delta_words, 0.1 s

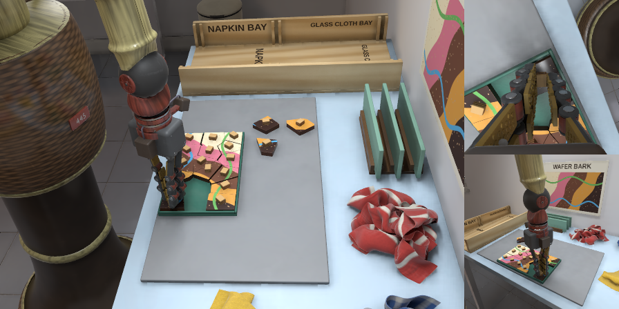R -185 719 762, 0 100 0, -87 0 48, 13. Camera 768, -6 64 77, 100 9 0

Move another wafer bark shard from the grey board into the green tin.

R down 2 open 15
